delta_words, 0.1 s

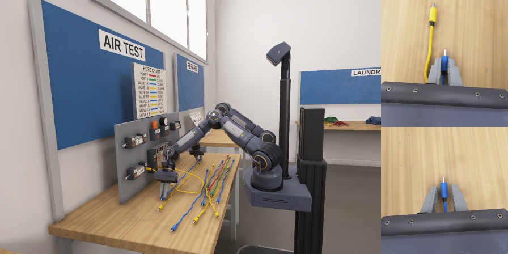R 55 494 1737, 18 82 55, 95 0 -30, 26. L -152 494 1080, -17 82 -55, -96 0 29, 12. Base. Camera 511, 0 14 99, 100 3 0

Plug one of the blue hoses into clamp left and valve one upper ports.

R right 0 tipaway 0 close 26 L right 0 tipnear 1 close 12 B500500500
